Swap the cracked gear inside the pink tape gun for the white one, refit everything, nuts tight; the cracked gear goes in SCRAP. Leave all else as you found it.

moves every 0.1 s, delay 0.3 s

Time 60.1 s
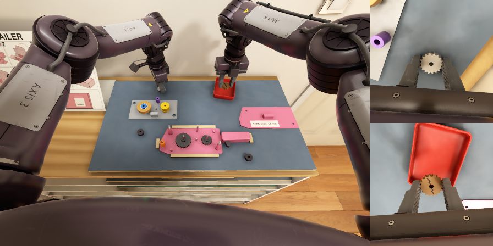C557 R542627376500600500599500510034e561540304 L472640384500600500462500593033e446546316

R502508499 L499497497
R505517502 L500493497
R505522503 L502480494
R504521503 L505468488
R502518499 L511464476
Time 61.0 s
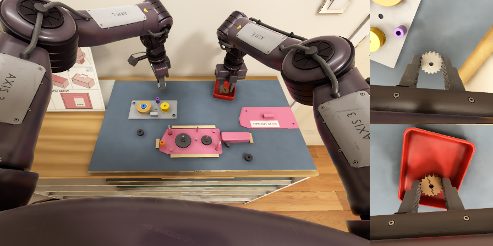C557 R544639378500600500599500510034e556549305 L477627377500600500462500593033e437534314

L527495453e499493498
L527498453e501496499
L527499453e507492499
L527499452e510491499
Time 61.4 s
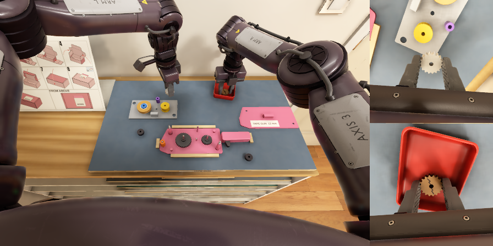C557 R544640379500600500599500510034e556550305 L486621360500600501462500593033e432529313

L527500453e512497501
L526500454e514501502
L524501456
L519501466
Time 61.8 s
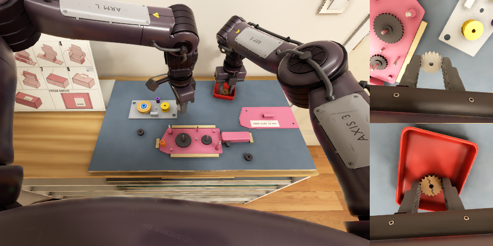C557 R544640379500600500599500510034e555550305 L498620340500600500462500593033e434525312

L513502476
L506501488
L502500496
hold
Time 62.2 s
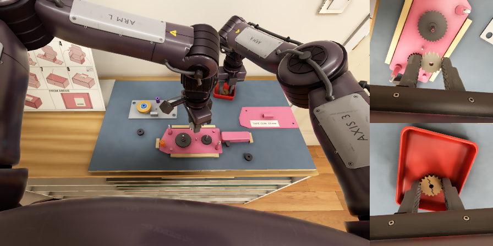C557 R544640379500600500599500510034e555550305 L508621322500600500462500593033e439526313

hold
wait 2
L500500500
L500500501
hold
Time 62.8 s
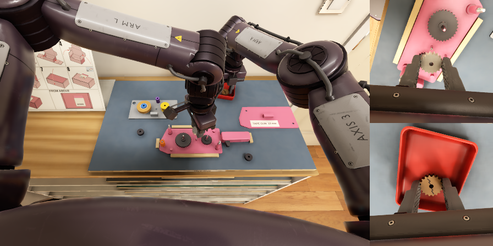C557 R544640379500600500599500510034e555550305 L510621319500600500462500593033e441526313

hold
hold
L499511498
L499522498
L499524498
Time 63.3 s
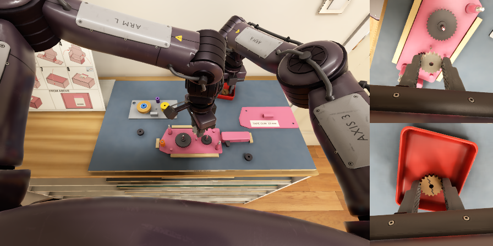C557 R544640379500600500599500510034e555550305 L510621320500600500462500593033e441527313

L500522498
L500516499
L500511499
L500509499
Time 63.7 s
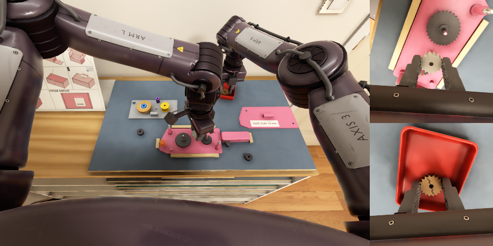C557 R544640379500600500599500510034e555550305 L510629319500600500462500593033e442531314

L499508499e504501500
L499509499e503504501
L500510499e504506501
L500507499e503505501
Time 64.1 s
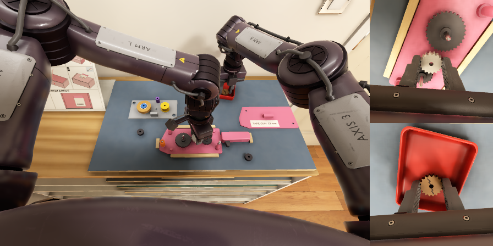C557 R544640379500600500599500510034e555550305 L510635319500600500462500593033e443535315

hold
hold
hold
R500499496500500500510 L499500499500500500510
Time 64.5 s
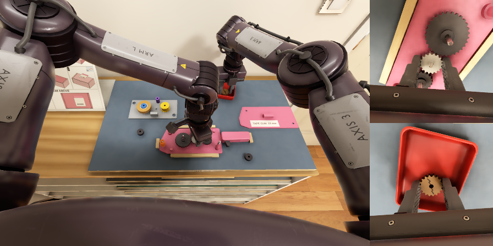C557 R544640379500600500599500510034e555550305 L510639319500600500462500593033e444536315

R500499496500500500509
hold
hold
hold
hold
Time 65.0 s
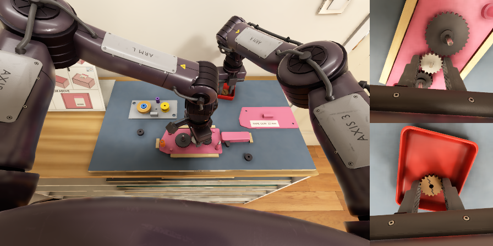C557 R544640379500600500599500510039e555550305 L510639319500600500462500593043e444536315

R500497497 L500497499
R500487497 L500487499
R503477494500500500509 L500475499
R515475484500501500500 L500467498
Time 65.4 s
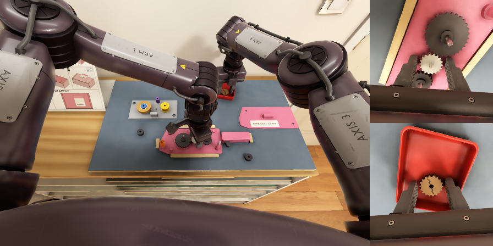C557 R544640379500600500599500510043e555550305 L510639319500600500462500593043e444536315

R527478474500502500500 L498465499500500500482
R537484468500503501500 L486471509500504500500
R540492464500503501500 L471481520500508501500e474485493
R541497463499502500500 L460491527500510500500e470489492
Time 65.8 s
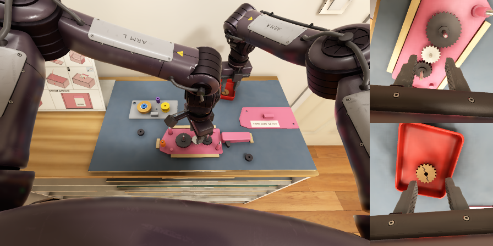C557 R550630373501600501600499509043e571540303 L510626319501600500462500593043e441530314

R540499463499502500500 L454496530500511500500e468494492
R540500464500503500500 L452499531500512500500e470498492
R540501465500503500500 L453500530501511500500e474498491
R532501471 L455503529501511500500
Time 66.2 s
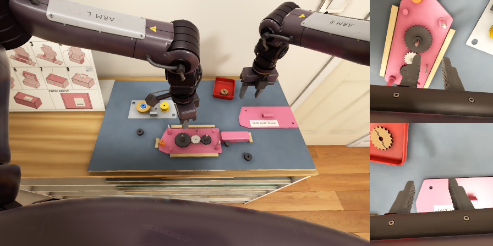C557 R568628358500600501600500505052e596536292 L493621331500600500476500597025e427524310

R522502480499501500500 L458505529500511500500
R511501490 L467509522500509501500
L478512514500506501500
L489509506501503500500
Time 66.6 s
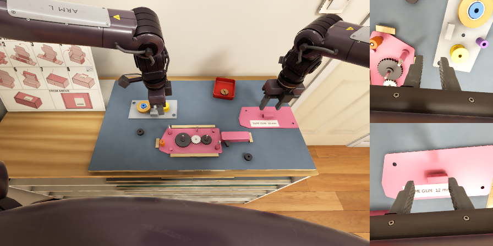C557 R581628347500600501600500502052e608535283 L476622343501600500491500600025e417524307

hold
hold
hold
hold
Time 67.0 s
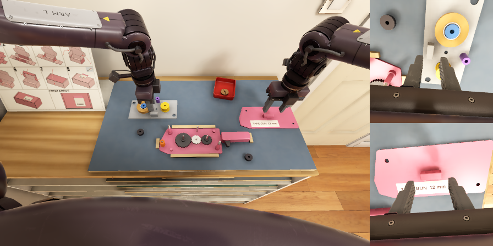C557 R584629346500600500600500501052e611536280 L468626348501600500499500600025e414526306

R499500499
hold
R498500501
hold
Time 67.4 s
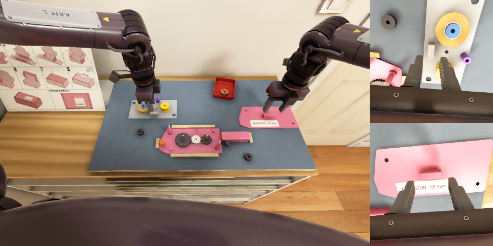C557 R583629346500600500600500501052e611536281 L468626348500600500499500600025e413526306

hold
hold
L500509498
L500518498500501500500
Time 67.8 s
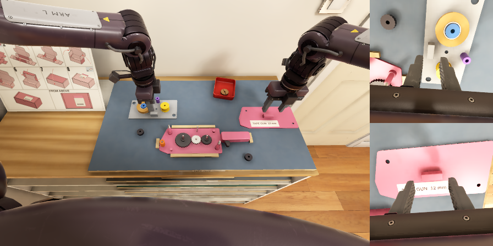C557 R583629346500600500600500501052e610536281 L468626348500600500499500600025e413526306

L499523499
L500523499e509511507
L499520499
L500515499
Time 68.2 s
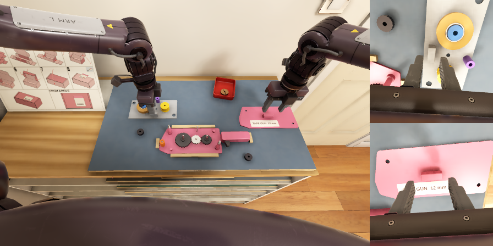C557 R583629346500600500600500501052e610536281 L468631348500600500499500600025e414528307

L500508498
hold
hold
L499499499500500500475
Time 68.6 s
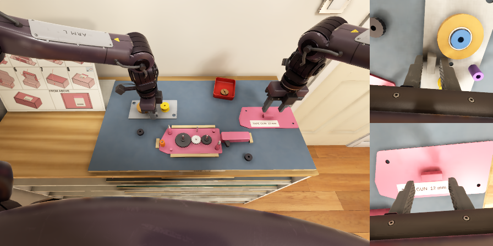C557 R583629346500600500600500501052e610536281 L468639348500600500500500600025e416532309

hold
hold
hold
hold
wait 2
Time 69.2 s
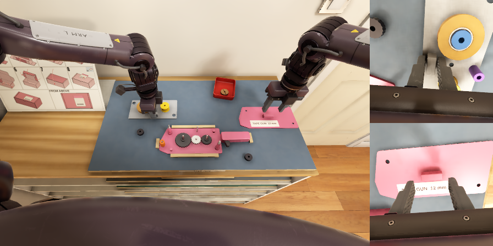C557 R583629346500600500600500501052e610536281 L468639348500600500500500600012e416532309

hold
R499510498 L500497499
R499521498 L500493499
R500523498 L501483498
R500519499501500500460 L503473496
R499511499501500500460 L508466490
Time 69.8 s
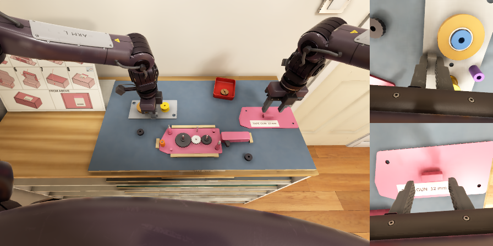C557 R583631346500600500600500501052e610537281 L468639348500600500500500600012e416532309

R500503498500500500460e495499505 L514465484e504482496
R500498498500500500460 L521470479e509484498
R499498499500500500490 L526477475e513489501
R500499499500500500490 L529486473e515494504
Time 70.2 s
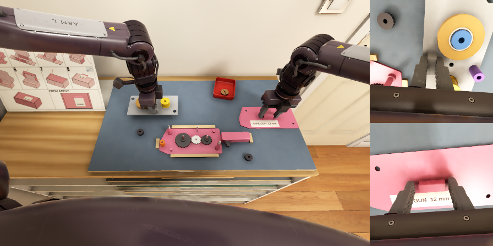C557 R583639346500600500600500501049e610540282 L470629346500600500500500600012e414527307

R500499499500500500490 L530491472e518497506
L531496470e520499507
L531498470e522500507
L531499470e524501507
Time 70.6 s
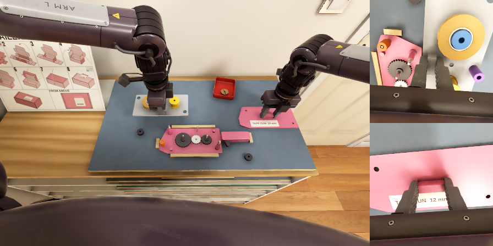C557 R583639346500600500600500501039e609540283 L483618335500600500499500600012e420521307

R499498499 L530499470e526502506
L529500472e526503506
L527501474e526502505
L520501480
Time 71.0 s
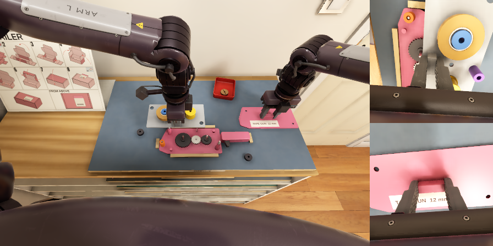C557 R583640346500600500600500501039e609540283 L495618323500600500500500600012e428521309

L512501486
L505500493
hold
L499499499
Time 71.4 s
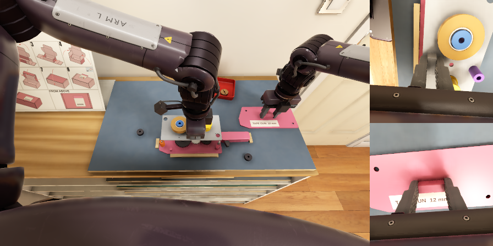C557 R583639346500600500600500501039e609540283 L508619312500600500500500600012e439522312

hold
hold
hold
R499498498
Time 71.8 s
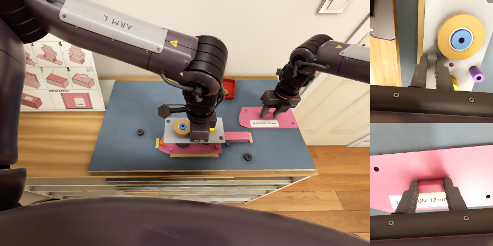C557 R583639346500600500600500501039e609540283 L509619311500600500500500600012e440522312

R499497498
hold
hold
hold
L498507499
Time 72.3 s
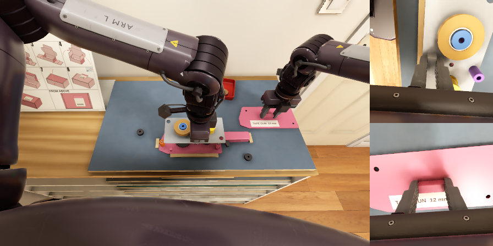C557 R583639346500600500600500501039e609539283 L509619311500600500500500600012e440522312

L498515499
L499517499
L499515500
L499513499
L499511499
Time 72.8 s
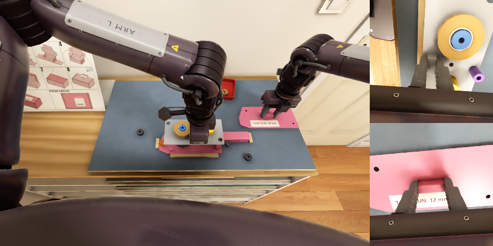C557 R583639346500600500600500501039e609539283 L509622311500600500500500600012e440524313

L499512499
L499513499
L499515499
L499514499e504508502
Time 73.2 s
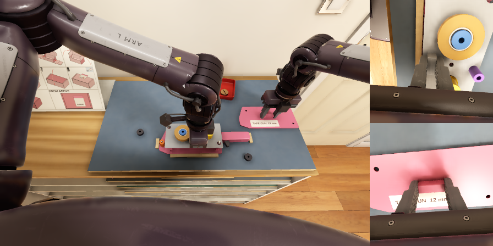C557 R583639346500600500600500501039e609539283 L509629311500600500500500600012e441528314

L499508499e503504501
L499502499e502500500
hold
hold
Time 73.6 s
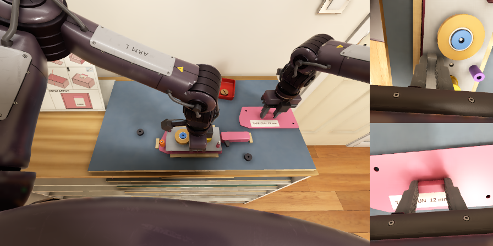C557 R583639346500600500600500501039e609539283 L509636311500600500500500600012e443532315

L499501499500499500511
hold
hold
hold
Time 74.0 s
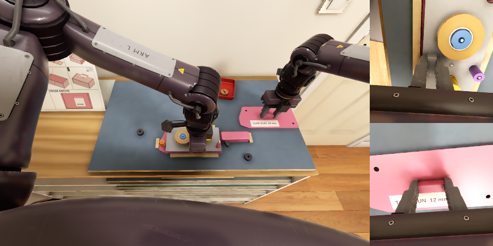C557 R583639346500600500600500501039e609539283 L509636311500600500499500600012e444532315

hold
hold
L498497499
R499496499 L498489498
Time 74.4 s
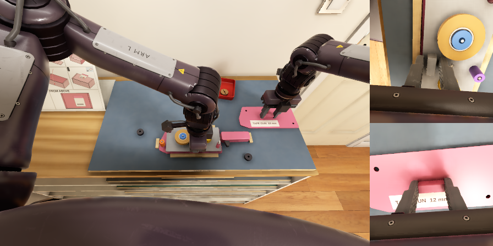C557 R583639346500600500600500501039e609539283 L509636311500600500499500600023e444532315

R498491499 L499481499
R493477497 L500474499
R487464494 L495470500500498500513
R473461490 L478475505500485500500
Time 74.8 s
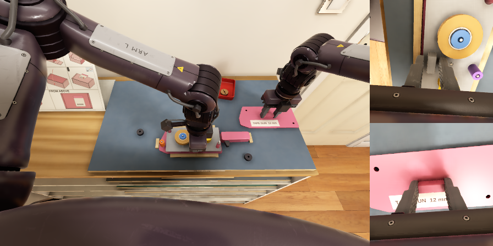C557 R583638346500600500600500501039e609539283 L509633311500600500499500600023e443531314

R459466485e491481504 L459483512500471500500e457494493
R449475483e485480508 L446491516500464499500e448499489
R446483482e481480511 L442496518500461500500e446504486
R445490481500500500500e478484513 L442500518499461500500e452500482
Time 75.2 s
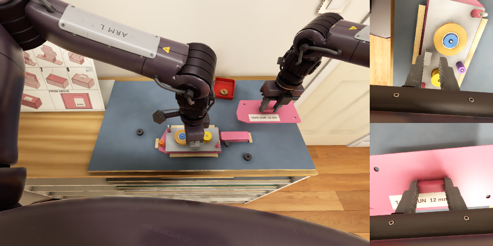C557 R574624343499600501600501501039e609534281 L502622313500600500483500599023e436526313

R446494480e477491516 L443502517500461500500e456498478
R446497479e475497518 L445505516500461500500e459505478
R445499480e471500520 L448509515500463501500
R445500481e468501520 L461514512500471501500
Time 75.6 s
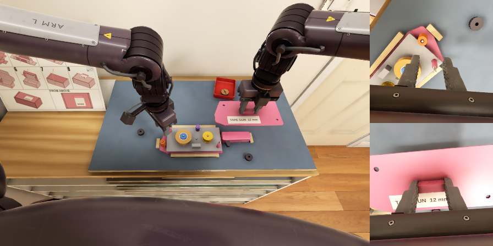C557 R552618335500600500600500501039e603525284 L478621321501600500431501572036e414525306

R445501481e462493517 L477516507500480500500
R447502481e458492516 L491510502500489500500
R450503481e460499515 L499502499
R461505484
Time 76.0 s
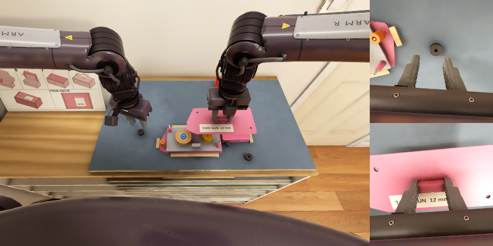C557 R528618327500600500600500501039e591524293 L459626327501600500405501530036e398529297

R475506489
R489503495
R498500498
L501499499
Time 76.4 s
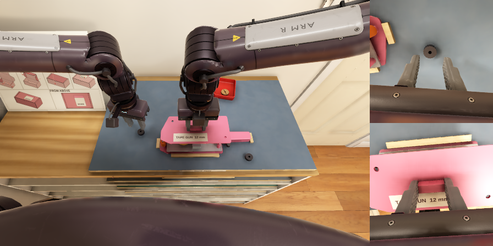C557 R507620320500600500600500501039e573523299 L457628328501600500403501524036e397531296

hold
hold
hold
R502500500
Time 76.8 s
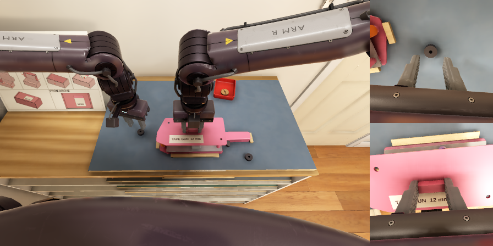C557 R506621319500600500600500501039e572524300 L457628328501600500403501524036e397530296

L502499499
hold
hold
hold
R501501498
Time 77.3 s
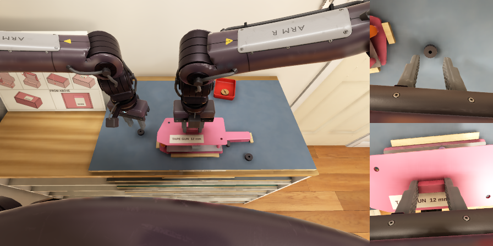C557 R506621320500600500600500501039e572524300 L458628328501600500403501524036e397530296

R501504498
R501506499
R501506499
R500505498
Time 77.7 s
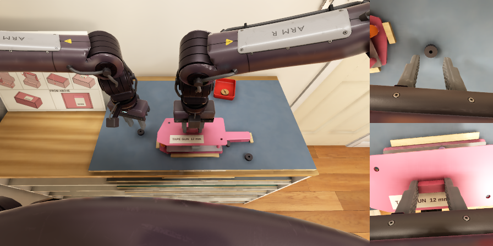C557 R506621320500600500600500501039e572524300 L458628328501600500403501524036e397530296

R500506498
R501509499
R502512499
R501508499
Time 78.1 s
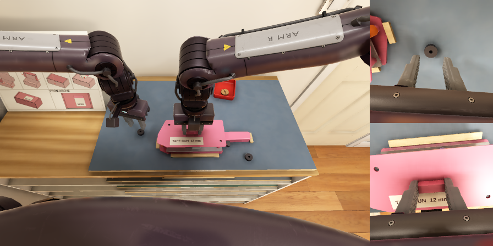C557 R506625319500600500600500501039e572526300 L458628328501600500403501524036e397530296

hold
hold
L501499498
R501499499500500500511
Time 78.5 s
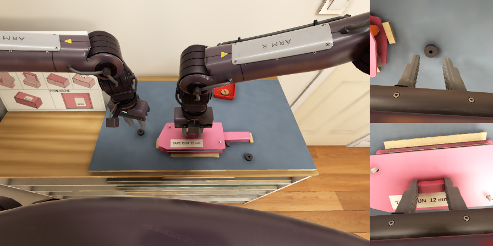C557 R506629320500600500600500501039e571528301 L458628328501600500403501524036e397530296

hold
hold
hold
hold
hold
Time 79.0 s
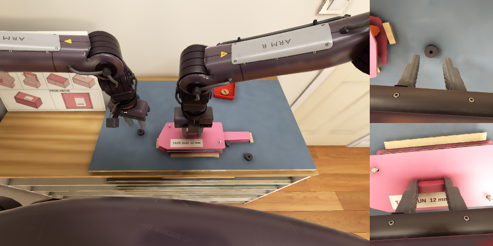C557 R506628320500600500600500501039e571528301 L458628328501600500403501524036e397530296

R501498499
R501491499
R504485498500496500486
R518484493500478500500
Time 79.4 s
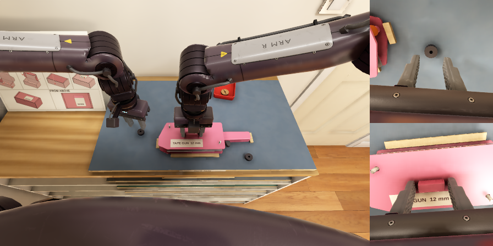C557 R506628320500600500600500501050e571528301 L458628328501600500403501524036e397530296

R533486488500458500500e526478485
R541490485500448500500
R544495484500446500500
R544499484500446500500
